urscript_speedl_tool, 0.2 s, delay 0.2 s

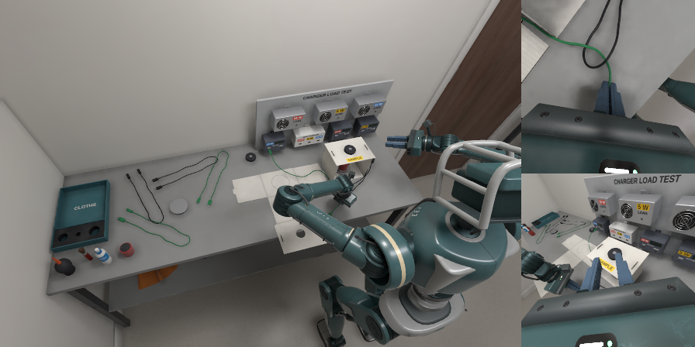R 567 863 856, -83 38 41, 44 0 90, 26. L 409 1114 719, 25 94 23, 69 -1 -72, 2. Base. Camera 1139, 3 79 62, 100 -3 0

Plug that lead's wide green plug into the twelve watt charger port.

speedl(in_tool([0.000, 0.000, 0.000, 0.00, 0.00, 0.00]), a=5) # right
rq_move(195) # right
speedl(in_tool([0.002, 0.001, 0.003, 0.00, 0.00, 0.00]), a=5) # left
rq_move(211) # left
set_base([0.000, 0.000, 0.00])
